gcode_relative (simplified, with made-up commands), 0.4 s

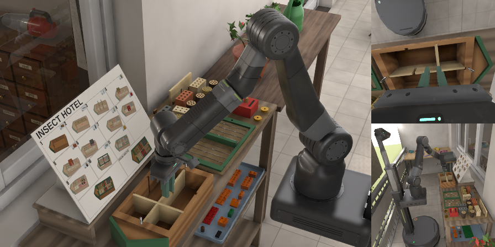R 435 294 964, 1 0 -100, 7 100 0, 17. Base. Camera -94 1282 1995, 35 -74 -58, -90 -43 0

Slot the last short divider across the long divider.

G91 G1 X37.6 Y-81.8 Z3.6 A0.2 B-0.9 C-12.2 S24.0
